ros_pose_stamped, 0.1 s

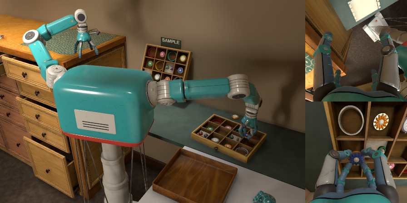R 303 -687 84, 0 1 -100, 93 36 0, 33, tips 0 -23 123, 24 0 123, 0 24 123, -23 0 123. L 385 290 461, 0 0 -100, 0 -100 0, 126, tips 0 73 123, 73 0 123, 0 -73 123, -73 0 123. Base. Camera -1023 -524 1021, 83 24 -50, 27 -96 -2
right_pose: {position: {x: 0.3026, y: -0.6871, z: 0.0841}, orientation: {x: -0.567, y: -0.824, z: -0.004, w: 0.003}}
right_gripper: {position: 0.0334}
right_thumb: {thumb_x: 0.0000, thumb_y: -0.0226, thumb_z: 0.1235}
right_index: {index_x: 0.0236, index_y: 0.0000, index_z: 0.1235}
right_middle: {middle_x: 0.0000, middle_y: 0.0242, middle_z: 0.1233}
right_ring: {ring_x: -0.0233, ring_y: 0.0000, ring_z: 0.1228}
left_pose: {position: {x: 0.3848, y: 0.2897, z: 0.4609}, orientation: {x: 1.000, y: 0.000, z: -0.001, w: 0.002}}
left_gripper: {position: 0.1261}
left_thumb: {thumb_x: 0.0000, thumb_y: 0.0727, thumb_z: 0.1231}
left_index: {index_x: 0.0728, index_y: 0.0000, index_z: 0.1231}
left_middle: {middle_x: 0.0000, middle_y: -0.0728, middle_z: 0.1231}
left_ring: {ring_x: -0.0728, ring_y: 0.0000, ring_z: 0.1231}
base: {forward: 0.0000, left: 0.0000, turn_left: 0.000}

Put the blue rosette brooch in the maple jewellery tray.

right_pose: {position: {x: 0.2995, y: -0.7001, z: 0.0648}, orientation: {x: -0.571, y: -0.821, z: -0.002, w: 0.003}}
right_gripper: {position: 0.0190}
right_thumb: {thumb_x: 0.0000, thumb_y: -0.0105, thumb_z: 0.1184}
right_index: {index_x: 0.0076, index_y: 0.0010, index_z: 0.1170}
right_middle: {middle_x: 0.0020, middle_y: 0.0082, middle_z: 0.1172}
right_ring: {ring_x: -0.0084, ring_y: 0.0010, ring_z: 0.1160}
left_pose: {position: {x: 0.3850, y: 0.2897, z: 0.4612}, orientation: {x: 1.000, y: 0.000, z: -0.001, w: 0.001}}
base: {forward: 0.0002, left: 0.0000, turn_left: 0.000}
